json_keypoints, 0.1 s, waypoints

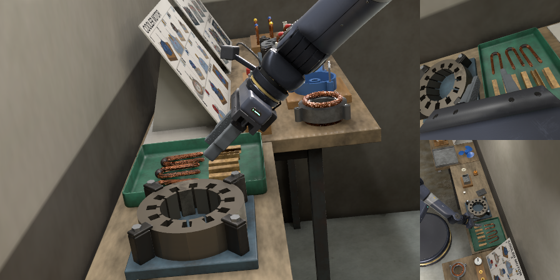R 652 2 88, 63 39 -67, 54 -84 1, 49. Camera 134 687 446, 56 -74 -37, -82 -56 -14
{"arm": {"points": [576.7, -45.4, 168.7, 634.1, 30.7, 88.1, 670.8, -27.3, 88.7]}}

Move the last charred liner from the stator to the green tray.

{"arm": {"points": [534.1, -71.5, 220.0, 593.2, 11.5, 145.3, 635.3, -55.3, 146.1]}}
